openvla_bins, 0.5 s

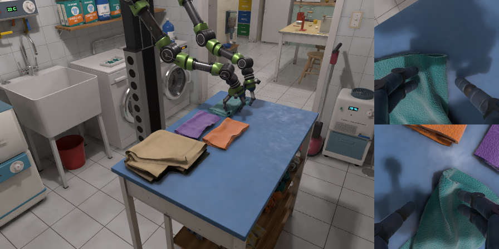R 271 -91 1605, -8 86 50, -99 -11 3, 63, tips 0 -40 145, 12 39 146, -12 39 147. L 375 -152 1713, -2 79 61, 44 56 -70, 55, tips 0 37 145, 12 -36 147, -12 -36 147. Base. Camera 1638, -3 -86 -51

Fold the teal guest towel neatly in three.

128 136 133 128 128 128 127 128 128 128 128 128 128 128 128 128 128 133 131 128 128 129 118 128 128 128 128 128 128 128 128 128 128 128 128
